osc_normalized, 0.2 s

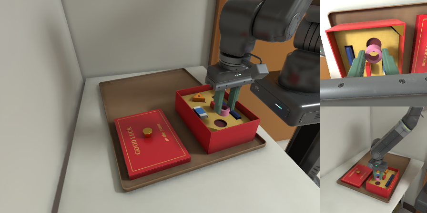R 427 137 120, 0 0 -100, 99 16 0, 31. Base. Camera 670 538 433, -14 -81 -58, -98 18 -2

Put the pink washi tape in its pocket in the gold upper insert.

[0.007, 0.000, -0.001, 0.000, 0.000, 0.000, 0.54, 0.000, 0.000, 0.000]
